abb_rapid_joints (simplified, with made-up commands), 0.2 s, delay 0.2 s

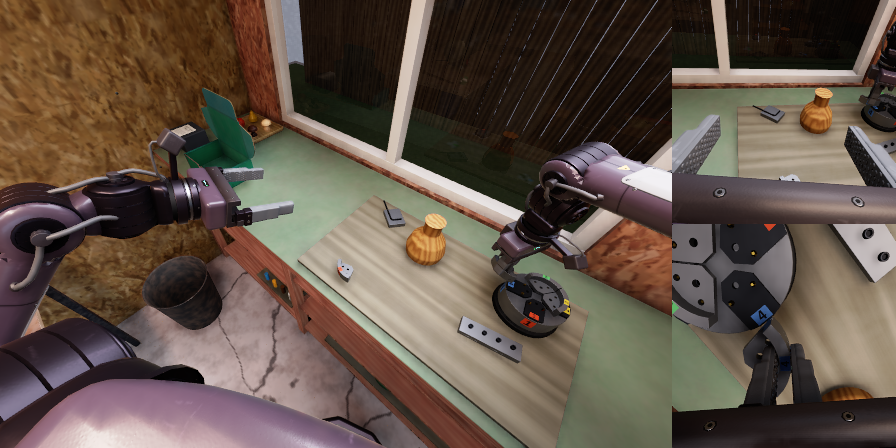R joints 100 28 -116 69 -73 16 90, 590 -212 115, 0 0 -100, -67 74 0, 11. L joints -34 44 61 144 -59 9 -101, 421 271 337, 79 -53 -31, -55 -84 4, 110. Torso joints 768. Base. Camera 129 30 638, 63 25 -74, 37 -93 0
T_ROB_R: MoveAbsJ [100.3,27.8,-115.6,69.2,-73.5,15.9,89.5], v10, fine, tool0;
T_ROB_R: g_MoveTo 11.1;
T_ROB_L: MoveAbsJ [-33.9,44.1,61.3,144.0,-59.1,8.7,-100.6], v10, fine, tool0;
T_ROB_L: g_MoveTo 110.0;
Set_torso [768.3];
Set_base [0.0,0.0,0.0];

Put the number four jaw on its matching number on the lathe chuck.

T_ROB_R: MoveAbsJ [103.5,31.9,-117.0,72.7,-74.3,16.8,127.6], v100, fine, tool0;
T_ROB_R: g_MoveTo 0.3;
T_ROB_L: MoveAbsJ [-33.8,44.1,61.4,144.0,-59.1,8.7,-100.4], v10, fine, tool0;
